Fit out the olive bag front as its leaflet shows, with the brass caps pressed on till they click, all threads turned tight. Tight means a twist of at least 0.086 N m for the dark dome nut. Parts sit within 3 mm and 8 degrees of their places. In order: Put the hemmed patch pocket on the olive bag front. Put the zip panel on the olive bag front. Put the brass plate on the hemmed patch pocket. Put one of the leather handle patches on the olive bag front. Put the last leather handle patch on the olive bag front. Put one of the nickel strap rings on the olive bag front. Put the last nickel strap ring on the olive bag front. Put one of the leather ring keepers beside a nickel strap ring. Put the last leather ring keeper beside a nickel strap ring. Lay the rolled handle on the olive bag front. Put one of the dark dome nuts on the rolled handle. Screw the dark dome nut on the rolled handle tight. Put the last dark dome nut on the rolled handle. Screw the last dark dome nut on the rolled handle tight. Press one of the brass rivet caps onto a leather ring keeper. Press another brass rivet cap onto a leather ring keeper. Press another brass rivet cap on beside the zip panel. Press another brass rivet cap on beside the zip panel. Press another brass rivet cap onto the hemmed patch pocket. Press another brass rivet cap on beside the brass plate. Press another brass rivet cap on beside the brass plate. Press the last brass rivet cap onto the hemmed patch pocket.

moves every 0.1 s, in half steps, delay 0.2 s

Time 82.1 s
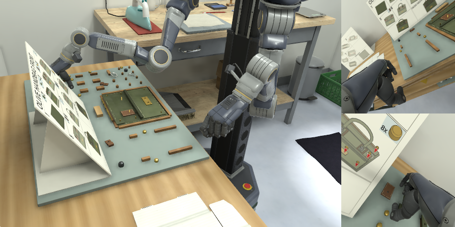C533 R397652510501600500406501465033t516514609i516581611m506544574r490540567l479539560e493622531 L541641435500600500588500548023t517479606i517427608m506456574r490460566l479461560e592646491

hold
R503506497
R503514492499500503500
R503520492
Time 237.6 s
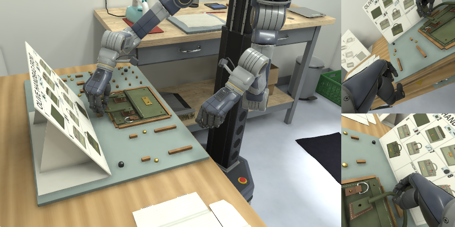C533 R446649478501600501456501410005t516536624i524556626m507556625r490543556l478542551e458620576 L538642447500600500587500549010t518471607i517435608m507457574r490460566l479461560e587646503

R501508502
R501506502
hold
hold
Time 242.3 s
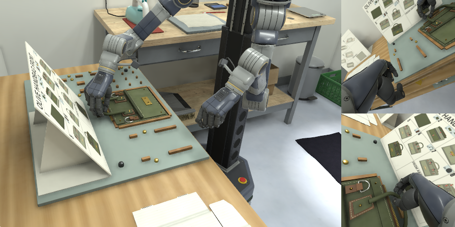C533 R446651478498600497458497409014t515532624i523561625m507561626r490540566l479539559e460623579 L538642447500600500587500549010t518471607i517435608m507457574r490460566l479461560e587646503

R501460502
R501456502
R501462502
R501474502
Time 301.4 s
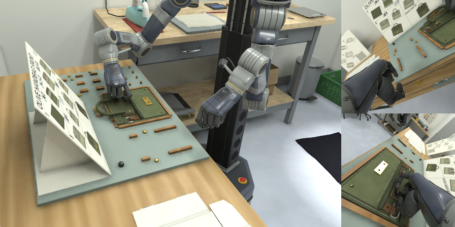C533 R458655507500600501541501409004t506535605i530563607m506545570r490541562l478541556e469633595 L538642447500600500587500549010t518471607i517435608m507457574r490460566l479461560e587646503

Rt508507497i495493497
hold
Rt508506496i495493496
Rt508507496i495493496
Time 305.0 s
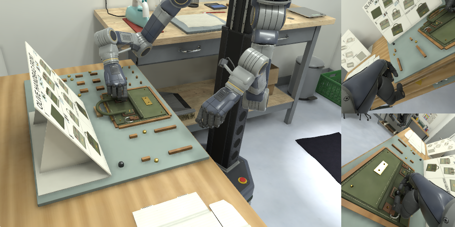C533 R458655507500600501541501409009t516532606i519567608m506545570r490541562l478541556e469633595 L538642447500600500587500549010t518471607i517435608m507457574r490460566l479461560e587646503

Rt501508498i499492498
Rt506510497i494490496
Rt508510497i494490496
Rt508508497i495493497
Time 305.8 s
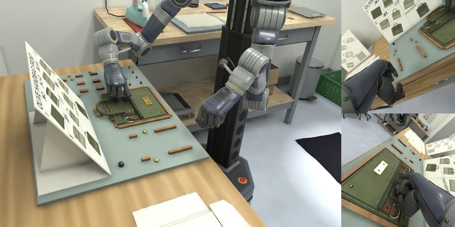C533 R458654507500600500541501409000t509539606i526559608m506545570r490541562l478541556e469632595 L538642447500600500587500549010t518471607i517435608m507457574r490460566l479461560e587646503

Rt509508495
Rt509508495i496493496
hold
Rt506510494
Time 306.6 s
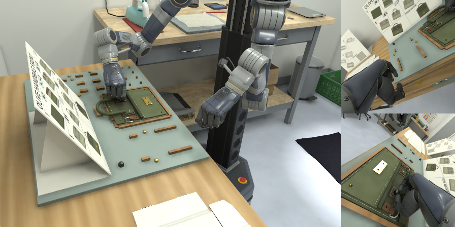C533 R457654507500600500541501409003t518535606i518561607m506545570r490541562l478541556e469632595 L538642447500600500587500549010t518471607i517435608m507457574r490460566l479461560e587646503

Rt490500500i510499500
Rt488503500i512496500
Rt491505500i508495500
Rt498507500i502493499
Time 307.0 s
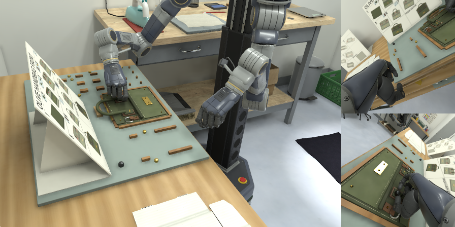C533 R458655507500600501541501409009t514532605i522567608m506545570r490541562l478541556e469633595 L538642447500600500587500549010t518471607i517435608m507457574r490460566l479461560e587646503

Rt505510498i496491497
Rt508511497i494489496
Rt508508497i495493497
Ri495493497
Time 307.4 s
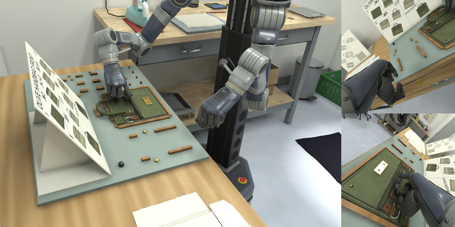C533 R458655507500600501541501409000t507538606i529559607m506545570r490541562l478541556e469633595 L538642447500600500587500549010t518471607i517435608m507457574r490460566l479461560e588646503

Rt507506496
Rt508506496i495493496
Rt508506495i495493495
Rt509507495i495493496
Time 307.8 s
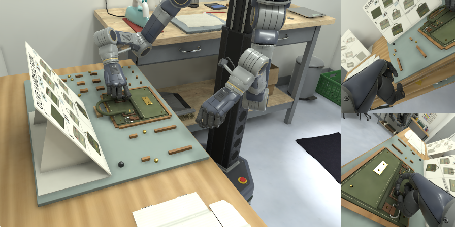C533 R458654507500600500541501409000t509539606i526559608m506545570r490541562l478541556e469632595 L538642447500600500587500549010t518471607i517435608m507457574r490460566l479461560e587646503

Rt509508495i496493496
Rt509509495
hold
Rt503499499i499502500
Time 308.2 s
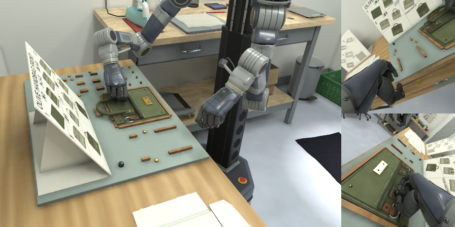C533 R458654507500600501541501409002t513536606i521561608m506545570r490541562l478541556e469632595 L538642447500600500587500549010t518471607i517435608m507457574r490460566l479461560e587646503

Rt502497499i498505500
Ri499506500
Rt498498500i502504500
Rt492500500i508501500
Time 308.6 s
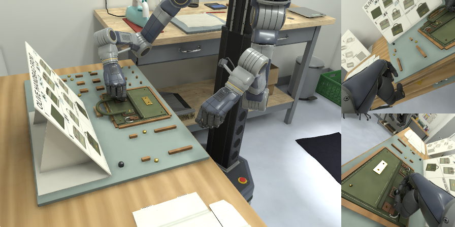C533 R457655507500600501541501409005t518534606i518563608m506545570r490541562l478541556e469632595 L538642447500600500587500549010t518471607i517435608m507457574r490460566l479461560e587646503

Rt487502500i511497500
Rt488504500i510495500
Rt495506499i505494499
Rt502508499i498492498
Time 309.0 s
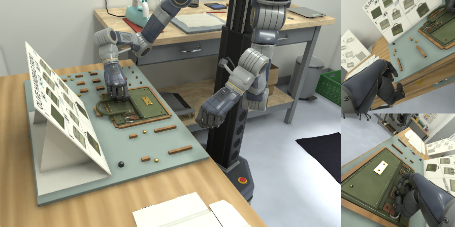C533 R458655507500600501541501409008t511533606i525566608m506545570r490541562l478541556e469633595 L538642447500600500587500549010t518471607i517435608m507457574r490460566l479461560e588646503

Rt507511497i494490496
Rt509508498
Ri495493497
Rt507506497
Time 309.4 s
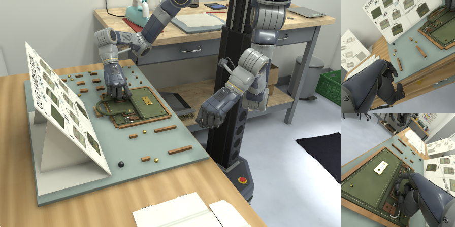C533 R458655507500600501541501409000t507538606i528559607m506545570r490541562l478541556e469633595 L538642447500600500587500549010t518471607i517435608m507457574r490460566l479461560e587646503

Rt507506496i495493496
Rt508507495
Rt508507495i495493496
Rt509508495
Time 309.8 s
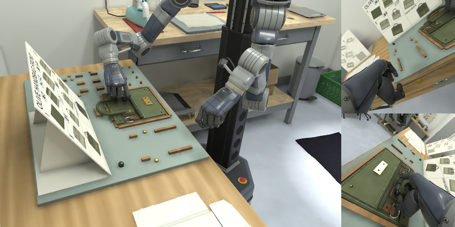C533 R458654507500600500541501409000t510538607i525560608m506545570r490541562l478541556e469632595 L538642447500600500587500549010t518471607i517435608m507457574r490460566l479461560e587646503

Ri497493496
Rt508509494
Rt504500499i498501500
Rt503498499i498504500
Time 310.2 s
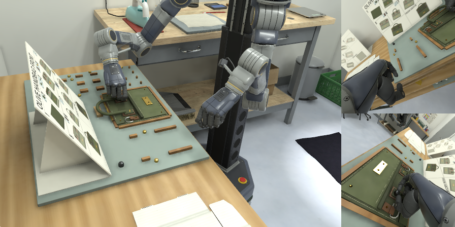C533 R458654507500600501541501409002t514536607i520561608m506545570r490541562l478541556e469632595 L538642447500600500587500549010t518471607i517435608m507457574r490460566l479461560e587646503

Rt502497499i498506500
Rt500497499i501505499
Rt494499500i505502500
Rt489501500i510498500
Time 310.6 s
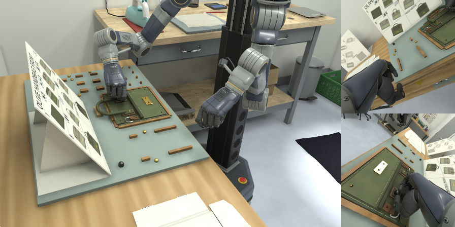C533 R458655507500600501541501409006t518534606i517565608m506545570r490541562l478541556e469633595 L538642447500600500587500549010t518471607i517435608m507457574r490460566l479461560e587646503

Rt487504500i511495500
Rt492505500i507494500
Rt500507499i501493499
Rt506510498i496491497
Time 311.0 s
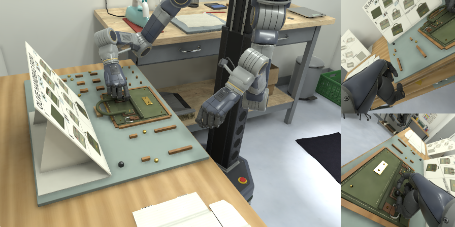C533 R458655507500600501541501409006t509534605i527565608m506545570r490541562l478541556e469633595 L538642447500600500587500549010t518471607i517435608m507457574r490460566l479461560e588646503

Rt508511497i494490496
Rt508508497i495493496
hold
Rt507506496i495493496
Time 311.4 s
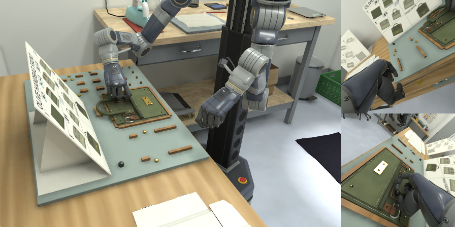C533 R458655507500600501541501409000t508538606i528559607m506545570r490541562l478541556e469633595 L538642447500600500587500549010t518471607i517435608m507457574r490460566l479461560e587646503

Rt508506496i495493496
Rt509506496
Rt509506495i496493496
Rt510506495i497493496
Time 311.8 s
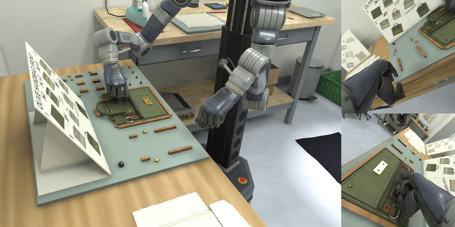C533 R458654507500600500541501409000t510539606i524560608m506545570r490541562l478541556e469632595 L538642447500600500587500549010t518471607i517435608m507457574r490460566l479461560e588646503

Ri497493496
Rt509508495
Rt505497499i499503500
Rt504496499i499507500
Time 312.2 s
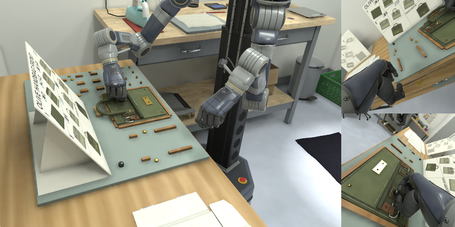C533 R457655507499600500541501409001t514537606i519560607m506545570r490541562l478541556e469632595 L538642447500600500587500549010t518471607i517435608m507457574r490460566l479461560e587646503

Rt503496499
Rt497498500i503504500
Rt491500500i509499500
Rt487502501i512496500
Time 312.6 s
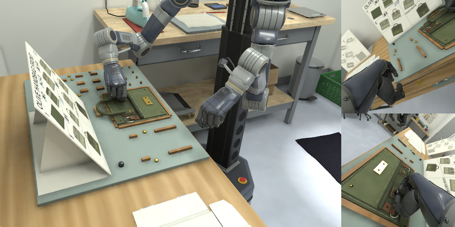C533 R458655507500600501541501409007t519533605i517566607m506545570r490541562l478541556e469633595 L538641447500600500587500549010t518471607i517435608m507457574r490460566l479461560e587646503

Rt490504500i509494500
Rt496506500i503494499
Rt504509498i497492498
Rt507511497i494490496
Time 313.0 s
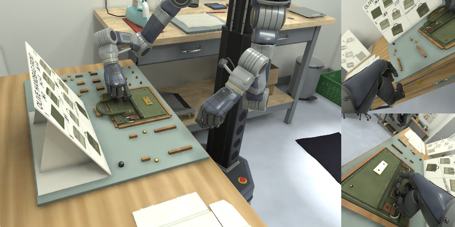C533 R458655507500600501541501409005t507534606i529563607m506545570r490541562l478541556e469633595 L538642447500600500587500549010t518471607i517435608m507457574r490460566l479461560e588646503

Rt508508497i495492497
hold
Rt507506496i495493496
Rt509506496i495494496
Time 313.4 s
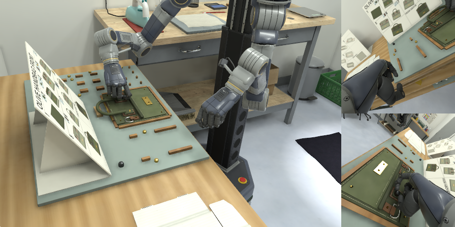C533 R458654507500600500541501409000t508540606i528559607m506545570r490541562l478541556e469633595 L538642447500600500587500549010t518471607i517435608m507457574r490460566l479461560e588646503

Ri494494496
Rt510507495
Rt509508495i496493496
Rt509508495
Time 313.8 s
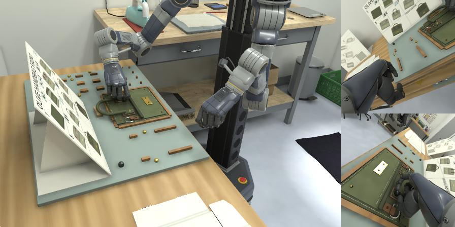C533 R458654507500600500541501409000t511537606i524560608m506545570r490541562l478541556e469632595 L538642447500600500587500549010t518471607i517435608m507457574r490460566l479461560e587646503

Ri499493496
Rt505498500i498502500
Rt505496500i498505500
Rt505495499i499507500
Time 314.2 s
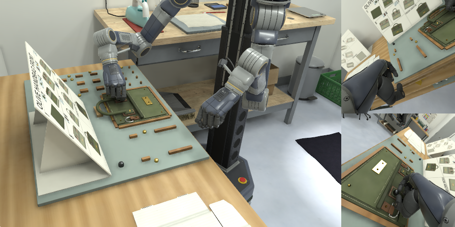C533 R457655507499600500541501409001t514537606i519560607m506545570r490541562l478541556e469632595 L537642447500600500587500549010t518471607i517435608m507457574r490460566l479461560e587646503

Rt499497499i501505500
Rt493499500i507501500
Rt488502501i511497500
Rt488504501i511495500
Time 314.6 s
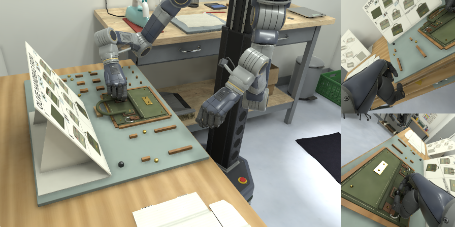C533 R458654507500600501541501409008t519532605i518567607m506545570r490541562l478541556e469633595 L538641447500600500587500549010t518471607i517435608m507457574r490460566l479461560e588646503

Rt493505500i505494500
Rt501508498i499492498
Rt506510497i494490497
Rt508511496i494491496
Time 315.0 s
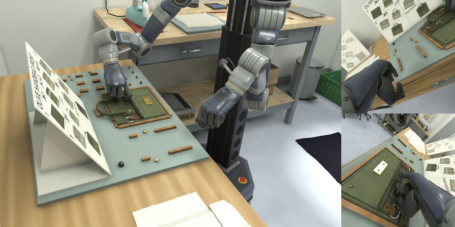C533 R458655507500600501541501409003t506536606i530562608m506545570r490541562l478541556e469633595 L538642447500600500587500549010t518471607i517435608m507457574r490460566l479461560e588646503

Rt508508497i495493497
hold
Rt508506496i496493496
Rt508506496i495493496
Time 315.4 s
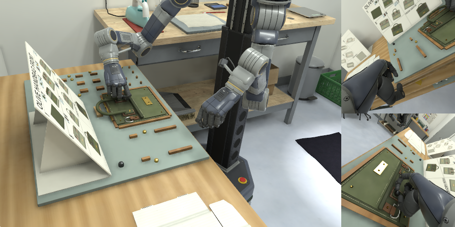C533 R458654507500600500541501409000t508539606i527559608m506545570r490541562l478541556e469633595 L538642447500600500587500549010t518471607i517435608m507457574r490460566l479461560e587646503

Rt509506495
Rt509507495i496493496
Rt509507495i497493496
Rt509507495
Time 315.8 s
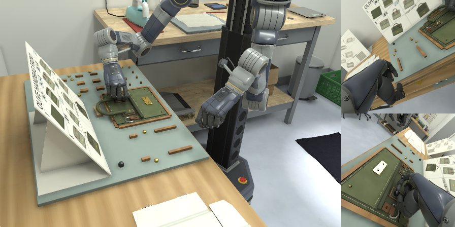C533 R457654507500600500541501409000t511538606i522560608m506545570r490541562l478541556e469632595 L538642447500600500587500549010t518471607i517435608m507457574r490460566l479461560e587646503

hold
Rt505495500i499505500
Rt505494500i499507500
Rt503495500i500507500
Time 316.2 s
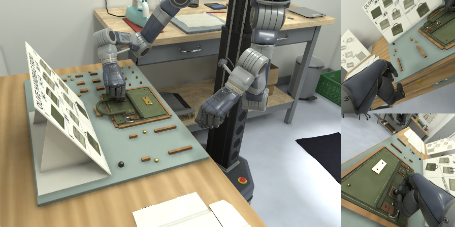C533 R457655507499600500540501409000t514538605i518560607m506545570r490541562l478541556e469632595 L537642447500600500587500549010t518471607i517435608m507457574r490460566l479461560e587646503

Rt496498500i504504500
Rt490501500i509499500
Rt487503500i511496500
Rt491505500i508494500
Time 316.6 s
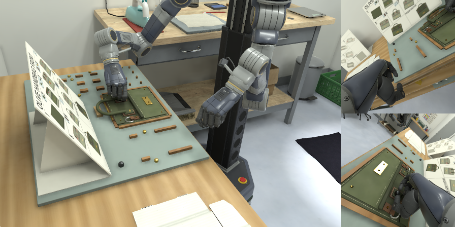C533 R458654507500600500541501409008t517532605i519567607m506545570r490541562l478541556e469633595 L538641447500600500587500549010t518471607i517435608m507457574r490460566l479461560e588646503

Rt498507500i502493499
Rt505509498i496491497
Rt508511497i494490496
Rt508508497i495492497
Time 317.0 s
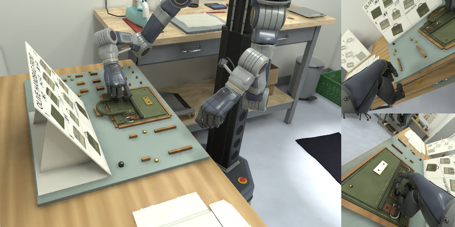C533 R458655507500600501541501409003t505536605i529562607m506545570r490541562l478541556e469633595 L538642447500600500587500549010t518471607i517435608m507457574r490460566l479461560e588646503

Rt507506497i496493497
Ri495493496
Rt508506496
Rt508507496i495494496
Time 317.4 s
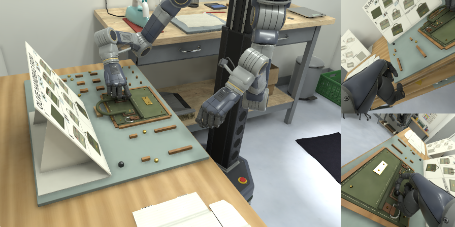C533 R458654507500600500541501409000t509539606i527559608m506545570r490541562l478541556e469633595 L538642447500600500587500549010t518471607i517435608m507457574r490460566l479461560e588646503

Rt509507495
Rt509507495i496493496
Rt510507495i498493496
hold
